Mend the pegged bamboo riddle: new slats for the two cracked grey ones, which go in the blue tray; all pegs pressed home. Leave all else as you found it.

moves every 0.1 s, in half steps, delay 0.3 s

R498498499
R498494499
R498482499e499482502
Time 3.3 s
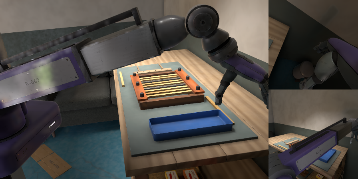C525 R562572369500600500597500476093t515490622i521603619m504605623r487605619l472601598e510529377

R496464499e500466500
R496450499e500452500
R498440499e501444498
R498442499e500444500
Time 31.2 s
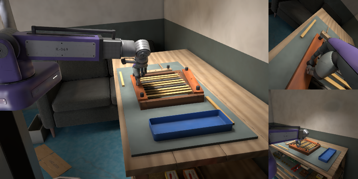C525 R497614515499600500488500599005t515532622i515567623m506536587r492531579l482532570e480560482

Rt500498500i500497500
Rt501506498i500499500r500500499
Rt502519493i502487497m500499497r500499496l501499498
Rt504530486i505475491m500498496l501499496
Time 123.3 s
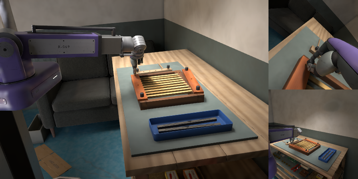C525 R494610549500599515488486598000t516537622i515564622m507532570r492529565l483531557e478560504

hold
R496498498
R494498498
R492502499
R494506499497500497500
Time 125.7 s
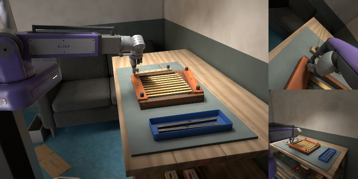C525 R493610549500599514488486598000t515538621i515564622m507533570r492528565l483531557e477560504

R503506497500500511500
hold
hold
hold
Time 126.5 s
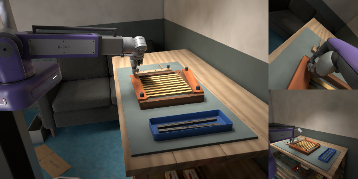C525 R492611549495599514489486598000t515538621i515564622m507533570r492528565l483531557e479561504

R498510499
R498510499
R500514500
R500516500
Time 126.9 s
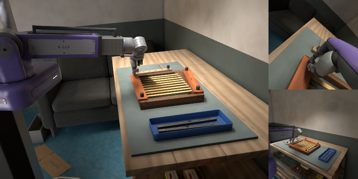C525 R492612549495599514489486598000t515538622i516563622m507533570r492528565l483531557e479562504

R498516499
R498516499
R498514499
R499514497
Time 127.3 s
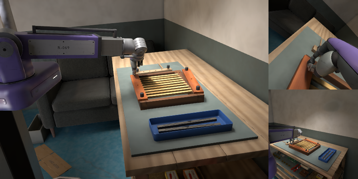C525 R492613549495599514489486598000t514538621i516564622m507533570r492528565l483531557e479563504

R498516499
R498520499
R500500500t505529484
hold
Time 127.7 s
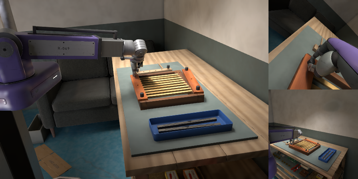C525 R492615549495599514489486598000t514539621i516564622m507533570r492528565l483531557e479564504

hold
hold
hold
hold
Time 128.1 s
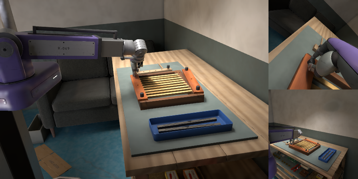C525 R493615549495599513489486598000t514539621i516564623m507533570r492528565l483531557e479564504

R498498499t504523489i504476492
R498496499t501508497i501492498r500500499
Rt500499500i499500500r500500501l500500501
R496496498i499501500r499500500l500500499
Ri499501500r500500499l500500499
R499494497t501500500r500500499l501500500
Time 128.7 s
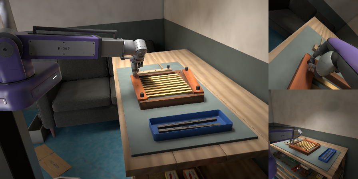C525 R493615549495599513489486598000t514538621i518565623m507533570r492528565l483531557e479564504

R499480497t501498500i500502500l500500501
R499462502t501491500i500508500m500500504r500500503l500499504
R502448525496500498500t501485500i500511500m500501505r500499505l500500504
R506448553494500498500t500488500i499508500m500502511r500502509l500501507
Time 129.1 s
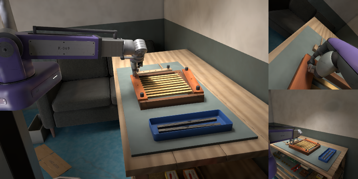C525 R492614549495599514489486598000t514536621i516567623m507533570r492528565l483531556e479564504

R509462580493500497500i499502500m500501506l500500505
R512480594493500497500m499503508r499503507l500501509
R512494603491500496500i500497500m500501503r499502505l500501508
R512504603491500496500i500497500m500501503
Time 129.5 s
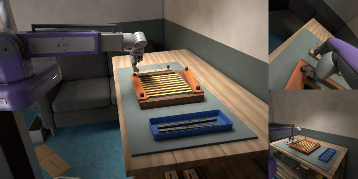C525 R493606554496599511489488599016t515524622i516576623m507533575r492528570l483531560e480556509

R511520592493500495500i500497500m500501503
R508534577493500495500t501501500
R504542547495500496500m500501503
R502538520496500498500
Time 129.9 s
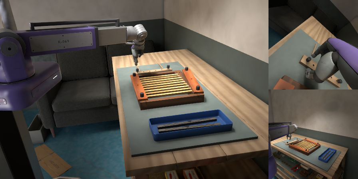C525 R496604573498600504488495599018t514522621i515574623m507535582r491531578l483532569e483553529

R499522502m500500502
hold
R499500497
hold
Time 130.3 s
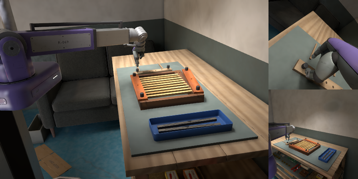C525 R497612584500600500488500599017t515523621i515573623m507536585r491532579l482532570e484558541

hold
R498498499
R498500499i500499500
R498512499501500498500t500504500i500496500
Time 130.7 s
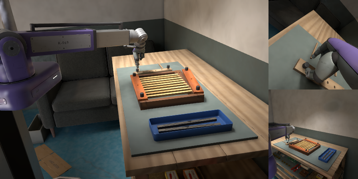C525 R497613584500600500488500599017t515523621i515572623m507536586r491532579l482532570e484559541

R499526497
R499532497i500496500
R499530497t500503501i500495500
R499518497t499503501i500495500
Rt500503500i501495499
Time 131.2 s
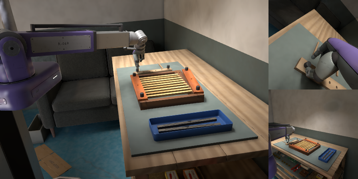C525 R497617584500600500488500599012t515526621i515569623m507536586r491532579l482532570e484562541

Rt500505500i501495499
Rt500505500i500497500
Rt500505500i499502500
Rt500501500i499506501
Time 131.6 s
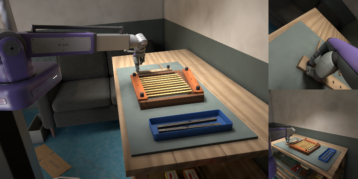C525 R497620584500600500488500599006t515529622i516563622m507536586r491532579l482532570e484565541

Rt501508497i501496499m500499499r500499497l500500499
Rt502519493i503483496m500498496r500499496l501499497
Rt503524490i504477493l501499496
Rt502522491m500498496r500499496l502499496
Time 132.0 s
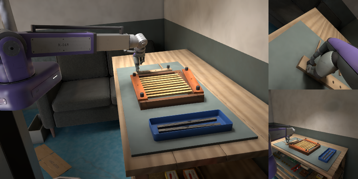C525 R497620584500600500488500599003t515533622i515566623m507536586r491532579l482532570e484565541

Ri503478493m500498496r500499496l501499496
Rm500498496r500499496l501500496
Rt503521491m500499496r500499496l501499496
R498490499m500499496r500499496l501500497
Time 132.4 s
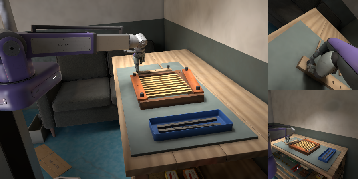C525 R497620584500600500488500599000t515537621i517563622m507534582r491531575l483531565e484565541

R498476499m500499496r500499496l500500497
R498462499m500499496r500499496
R498452499m500499496r500499496l500500498
R498442495r500500496l500501498
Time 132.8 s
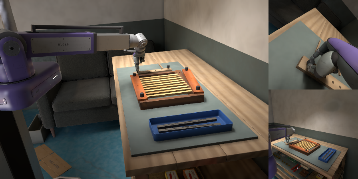C525 R497619584500600500488500599000t515537621i517563622m507532577r491529571l484530560e484565541

R498432484m500500497r500500496
R498434458
R499444426502500501500t504521491m500501498r500500497
R500460400
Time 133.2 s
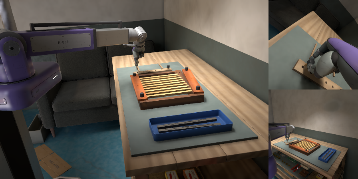C525 R497609584501600500488500599000t515537621i517563622m507531573r492528567l483531557e484558541

R499478391
R499490386501498503500
R500496384
R500498384501500503500
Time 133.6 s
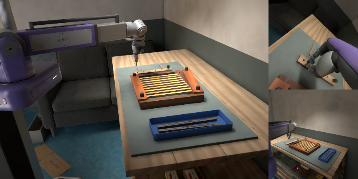C525 R497599569501600502488499599000t516537621i517563622m507532571r492529565l483531556e483548529

R500500384
R499502386502500501500
R500502384
R499510386
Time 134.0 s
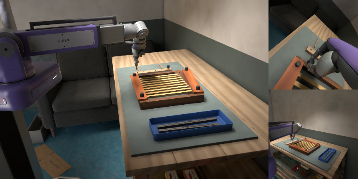C525 R497598546499600503488497599000t516537621i517563622m507532571r492529565l483531556e481548509

R500520393499500502500
R499530417
R499536447
R500532476
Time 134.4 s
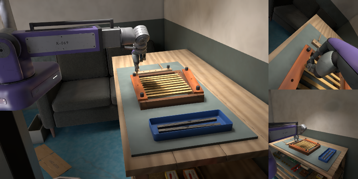C525 R497600524499600505488495599000t516537621i517563622m507532571r492529565l483531556e480549489

R499518493500500500500
R499504497
hold
hold
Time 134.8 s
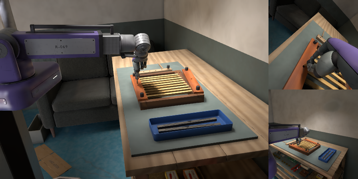C525 R497606515498600504488495599000t516537621i517563622m507532571r492529565l483531556e480554480

R501498498
R504500500
R503502499
R501506498
R499506497
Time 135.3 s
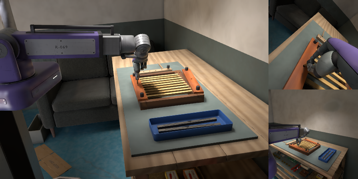C525 R497606515499600505488495599000t516537621i517563622m507532571r492529565l483531556e480555479

R499506497
R498504499
hold
hold
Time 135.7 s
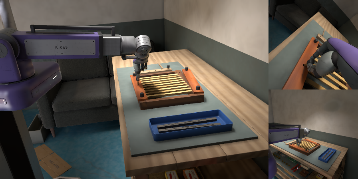C525 R497608515499600505488495599000t516537621i517563622m507532571r492529565l483531556e481556479

hold
R499500497
R499504497
R499508497501500498500
R498508499
R496508498499500497500
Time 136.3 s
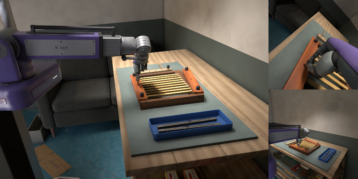C525 R497608515499600505488495599000t516537621i517563622m507532571r492529565l483531556e481556480

R496508498499500497500
R496508498
R498504499501500498500
hold
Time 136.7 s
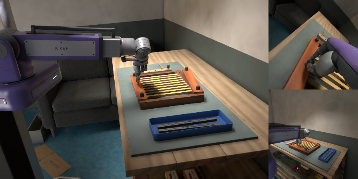C525 R497610515500600505488495599000t516537621i517563622m507532571r492529565l483531556e480558480

hold
Rt504527486i504471489m500500499
Rt505529485i505469488
R499502497t505529484
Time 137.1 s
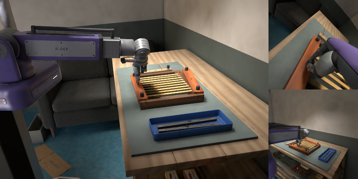C525 R497611515501600505488496599000t516537621i517563622m507532571r492529565l483531556e479558480

R499506497
R499508497
R499510497
R499512497t502527486i506467487
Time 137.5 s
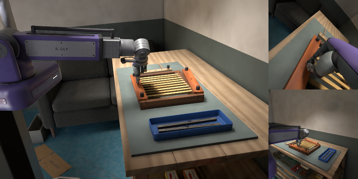C525 R497611515501600505488496599000t517537621i516563622m507532570r492529565l483531556e479559480

R500514500
R500516500
R498518499
R499516497
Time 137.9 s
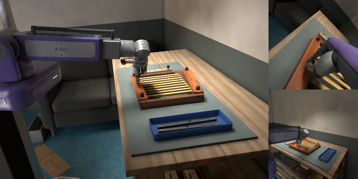C525 R497613515501600505488495599000t518538621i516564622m507532570r492529565l483531556e479560479

R501514498
R500516500
R500518500
R500498500t502528485
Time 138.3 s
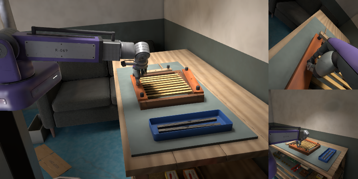C525 R497615514501600505488495599000t518538621i516563622m507532570r492529565l483531556e479561479

hold
R500500500
hold
hold
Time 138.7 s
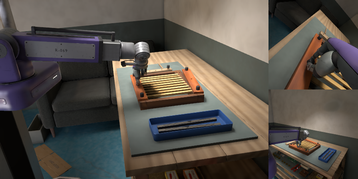C525 R497615514501600505488495599000t518538621i516563622m507532570r492529565l483531556e480562479

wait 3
Rt501521490i504477493
R499498497t500506498i501493499r500500499
Rt500499500i499500500r500500499l499500500
Ri499501500r499500500l500500499
R499496497t500500499i499501500r499500500l501500500
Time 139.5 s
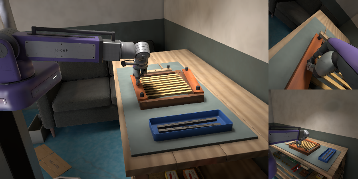C525 R497615515501600505488495599000t518538621i516564622m507532570r492529565l483531556e480561480

R499492497t500500499r500500501l501500500
R500476500t500498499i499503500r501500500
R504458502500502500500t499490500i499507500m500500503r500500503l500500506
R524450515500514500500t498487501i499510500m500502511r500500505l500500505
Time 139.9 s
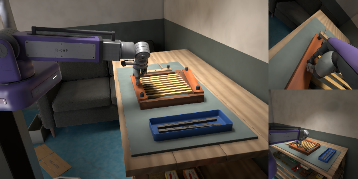C525 R497615515501600505488496599000t518535621i516566623m507532570r491528565l483531555e479561479

R548454530500526500500i500506500m500502508r500502509l499500507
R568468540500534500500t498495501i500502500r500502507l499501509
R575480543500540500500i501499500m500501506r500502507l499501507
R579492545498542499500i500499500m500501506l500501506
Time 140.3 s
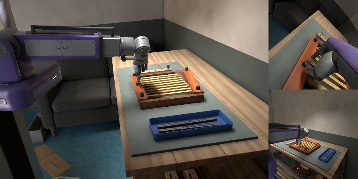C525 R499608516501600504492496600009t517528621i515571623m507532573r492528568l483531559e480556480

R580496547498542499500m499502507l500501504
R580498547500540500500m499501503r500501501
R578498547501540498500m500501503
R580498547501542498500l500500501
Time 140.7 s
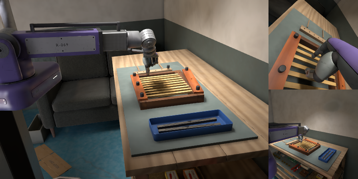C525 R514603524501600503517497598016t515523622i515573623m507534582r492531577l482532567e488552488

R580498547499542497500m500501501
R580498547498542499500
R580498547498542499500
R580500547500542500500
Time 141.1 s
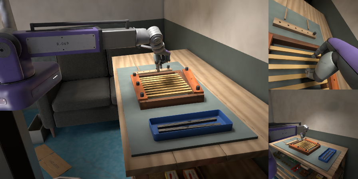C525 R530603534501600502544498590016t515523622i515573623m506536587r492531578l482532570e497552498

R580500547501542498500
R580500547501540498500
R578500547499540497500
R578504547498540499500
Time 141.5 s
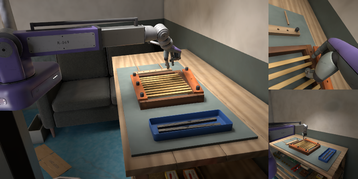C525 R546603544500600501568500574017t515523622i515573623m506536587r492532578l482532570e507551511

R571510542500538500500
R552516531500530500500
R530520515499522497500
R511514505499512497500
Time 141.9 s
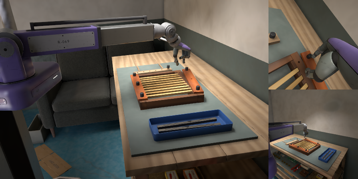C525 R562604554500600500585500552017t515523622i515573623m506536587r492532578l482532570e518552525

hold
hold
R498498499
hold
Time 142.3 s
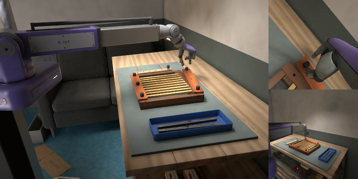C525 R570607558500600500593500538017t515523622i515573623m506536587r492532578l482532570e523555532

R498504499t500503500i500494500
R499518497t500505500i500493500
R501528498500502500500i500493499
R501530498t500504500i501494499
R498524499t500504500
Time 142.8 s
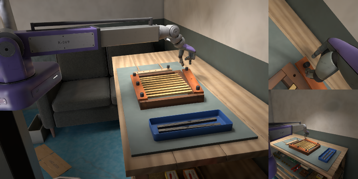C525 R570608559500600500593500538016t515523622i515572623m506536587r492532578l482532570e523556533

Rt500504500i500500501
Rt500504500
Rt500505500
Rt499505500i500498500
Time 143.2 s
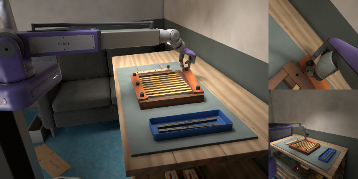C525 R570614558500600500593500537006t515529622i516563622m506536587r492532578l482532570e524561533

Rt499505500i500496499
Rt499500500i501495499
Rt501505498
Rt502514494i502488497m500499496r500499496l501499498
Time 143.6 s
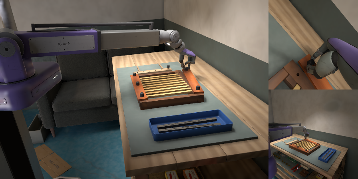C525 R570614558500600500593500537002t515534622i516565623m506536587r492532578l482532570e523561533

Rt504523490i503481494m500498496l502499496
Rt503522490i503478493m500498496r500499496
Rm500498496r500499496l502500496
Rt503520491m501498496r500499496l501499496
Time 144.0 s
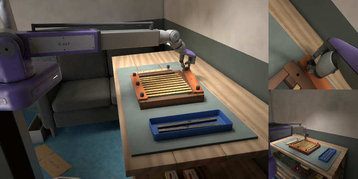C525 R570614559500600500593500537000t515534622i516563622m506536586r492531578l482532570e523561533

Rm501499496r500499496
R496486498501500498500m500499496r500499496l501499496
R496476498m500499496r500499496l501500496
R496470498501500498500m500499496r500499496
